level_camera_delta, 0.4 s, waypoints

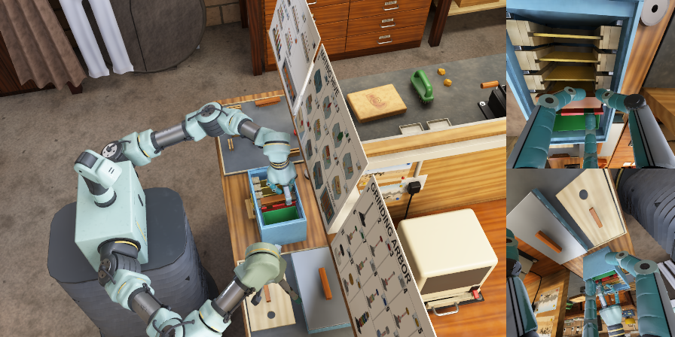R -31 1298 618, 8 93 36, -63 -23 74, 101, tips 0 -109 130, 29 16 146, -29 17 147. L 14 1393 942, 9 100 -5, 73 -3 69, 34, tips 0 17 146, 15 -8 146, -34 -20 147. Base. Camera 1527, -5 80 60, 100 7 0

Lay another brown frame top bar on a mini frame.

R500500500500500500501t500500500i500500500m500500500 L500500505500500500499t500500499i500500500m500500500 B500500500
